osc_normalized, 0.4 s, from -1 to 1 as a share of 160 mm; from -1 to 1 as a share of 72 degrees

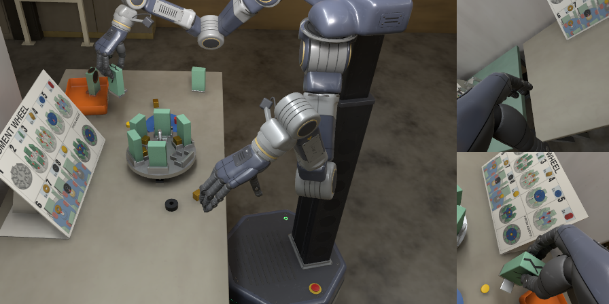R 570 -232 222, -1 0 -100, 83 56 -1, 19, tips 15 29 124, 24 63 126, 6 63 125, -10 43 56, -22 42 51. L 341 419 274, 0 0 -100, -100 0 0, 96, tips 15 12 123, 21 -106 124, 4 -106 125, -13 -107 122, -28 -104 102. Base. Camera 527 1099 987, -19 -74 -64, -98 22 4

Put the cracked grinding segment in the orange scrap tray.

[0.308, -0.461, -0.161, 0.005, 0.001, -0.411, 0.90, 0.000, 0.000, 0.000, 0.000, 0.000, 0.000, 0.000, 0.000, 0.000, 0.000, 0.000, 0.000, 0.000, 0.000, 0.000, 0.000, 0.000, 0.000, 0.000, 0.000, 0.000, -1.00, 0.000, 0.000, 0.000, 0.000, 0.000, 0.000, 0.000, 0.000, 0.000, 0.000, 0.000, 0.000, 0.000, 0.000, 0.000, 0.000, 0.000, 0.000]
